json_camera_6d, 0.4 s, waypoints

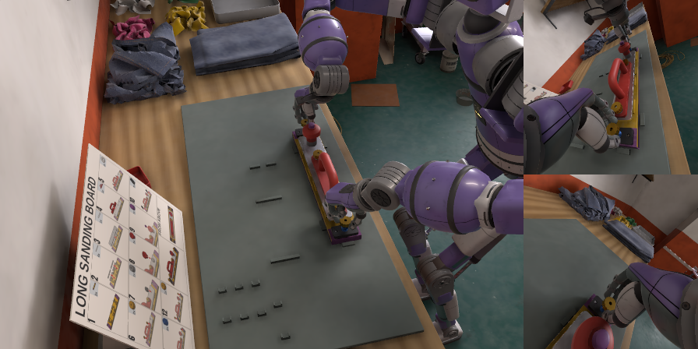R 121 -145 1358, 6 72 70, -38 -63 68, 20, tips 13 28 124, 24 64 125, 5 63 125, -10 43 55. L 188 102 1096, 6 71 70, 68 48 -56, 20, tips 15 -28 124, 24 -64 125, 6 -64 126, -10 -43 56. Base. Camera 915, -7 -71 -70
{"right": {"position": [0.121, -0.145, 1.358], "rotation": [-0.922, 0.307, -0.235, -0.382, -0.628, 0.678], "gripper": 0.020, "thumb": [0.013, 0.028, 0.124], "index": [0.024, 0.064, 0.125], "middle": [0.005, 0.063, 0.125], "ring": [-0.010, 0.043, 0.055]}, "left": {"position": [0.188, 0.102, 1.096], "rotation": [0.733, -0.508, 0.454, 0.678, 0.482, -0.556], "gripper": 0.020, "thumb": [0.015, -0.028, 0.124], "index": [0.024, -0.064, 0.125], "middle": [0.006, -0.064, 0.126], "ring": [-0.010, -0.043, 0.056]}, "base": [0.000, 0.000, 0.000]}

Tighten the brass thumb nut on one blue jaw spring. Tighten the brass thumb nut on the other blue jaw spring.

{"right": {"position": [0.121, -0.144, 1.358], "rotation": [-0.706, 0.523, -0.477, -0.706, -0.461, 0.538], "gripper": 0.032, "thumb": [0.015, 0.022, 0.124], "index": [0.024, 0.070, 0.125], "middle": [0.006, 0.072, 0.125], "ring": [-0.010, 0.041, 0.060]}, "left": {"position": [0.189, 0.102, 1.096], "rotation": [0.425, -0.651, 0.629, 0.903, 0.254, -0.347], "gripper": 0.032, "thumb": [0.015, -0.022, 0.124], "index": [0.024, -0.071, 0.125], "middle": [0.006, -0.073, 0.125], "ring": [-0.010, -0.041, 0.061]}, "base": [0.000, 0.000, 0.000]}
